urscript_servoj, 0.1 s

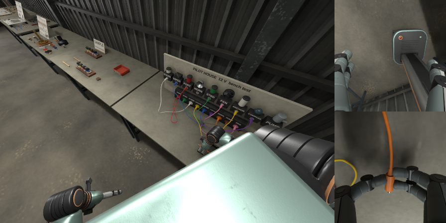R joints -37 38 115 31 -70 -105, 247 -362 29, 7 3 -100, -51 86 0, 6, tips 0 -13 129, 12 10 131, -12 10 130. L joints -33 7 139 7 -105 91, 232 247 131, 0 -1 -100, -9 -100 1, 126, tips 0 75 145, 12 -74 147, -12 -74 147. Torso joints 906. Base. Head -26 53. Camera 117 -33 799, 54 -26 -80, -44 -90 0
servoj([-0.6412, 0.6585, 2.0071, 0.5496, -1.2211, -1.8338]) # right
rq_move(242) # right
set_thumb([0.000, -0.013, 0.129]) # right
set_index([0.012, 0.010, 0.131]) # right
set_middle([-0.012, 0.010, 0.130]) # right
servoj([-0.5792, 0.1260, 2.4177, 0.1235, -1.8352, 1.5852]) # left
rq_move(0) # left
set_thumb([0.000, 0.075, 0.145]) # left
set_index([0.012, -0.074, 0.147]) # left
set_middle([-0.012, -0.074, 0.147]) # left
set_torso([0.906])
set_base([0.000, 0.000, 0.0000])
set_head([-0.4510, 0.9312])

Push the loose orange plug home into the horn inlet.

servoj([-0.6822, 0.7765, 2.0965, 0.6073, -1.2281, -1.7305]) # right
rq_move(255) # right
set_thumb([0.000, 0.006, 0.115]) # right
set_index([0.012, -0.007, 0.119]) # right
set_middle([-0.012, -0.008, 0.119]) # right
set_base([0.000, 0.000, -0.0003])
